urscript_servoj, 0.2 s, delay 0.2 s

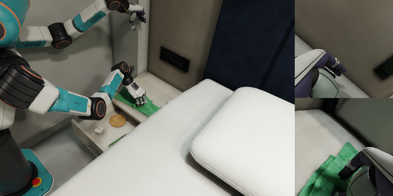R joints 61 -1 -32 61 -21 -100 109, 699 -134 136, 11 0 -99, 12 -99 1, 31, tips 16 22 122, 21 63 123, 4 72 122, -12 67 119, -27 71 108. L joints 93 3 -37 77 11 -88 36, 819 1 513, 26 0 -97, -97 0 -26, 59, tips 15 -10 122, 21 -85 123, 4 -85 123, -13 -86 120, -27 -87 105. Torso joints 36. Camera 28 -778 1035, 55 48 -69, 69 -73 4
servoj([1.0577, -0.0239, -0.5503, 1.0604, -0.3682, -1.7407, 1.9024]) # right
rq_move(171) # right
set_thumb([0.016, 0.022, 0.122]) # right
set_index([0.021, 0.063, 0.123]) # right
set_middle([0.004, 0.072, 0.122]) # right
set_ring([-0.012, 0.067, 0.119]) # right
set_little([-0.027, 0.071, 0.108]) # right
servoj([1.6146, 0.0444, -0.6531, 1.3362, 0.1927, -1.5276, 0.6210]) # left
rq_move(92) # left
set_thumb([0.015, -0.010, 0.122]) # left
set_index([0.021, -0.085, 0.123]) # left
set_middle([0.004, -0.085, 0.123]) # left
set_ring([-0.013, -0.086, 0.120]) # left
set_little([-0.027, -0.087, 0.105]) # left
set_torso([0.036])

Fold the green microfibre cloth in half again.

servoj([1.0565, -0.0244, -0.5501, 1.0557, -0.3670, -1.7369, 1.9044]) # right
rq_move(201) # right
set_thumb([0.015, 0.029, 0.122]) # right
set_index([0.021, 0.060, 0.122]) # right
set_middle([0.004, 0.067, 0.123]) # right
set_ring([-0.012, 0.060, 0.119]) # right
set_little([-0.027, 0.063, 0.108]) # right
servoj([1.6150, 0.0441, -0.6530, 1.3350, 0.1928, -1.5271, 0.6208]) # left
set_middle([0.004, -0.084, 0.123]) # left
